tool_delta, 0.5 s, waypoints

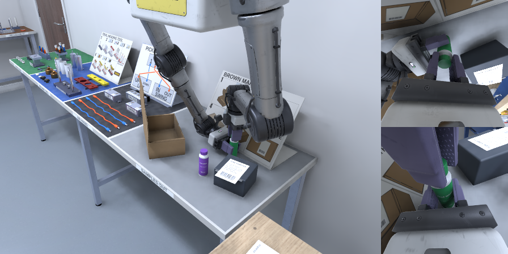R 176 639 954, 63 18 -75, -76 0 -64, 32. L 175 578 955, 0 100 0, 24 0 -97, 26. Base. Camera 688, 0 49 87, 100 0 0

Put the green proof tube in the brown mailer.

R500501500499500500495 L500501500500500535495 B500500500
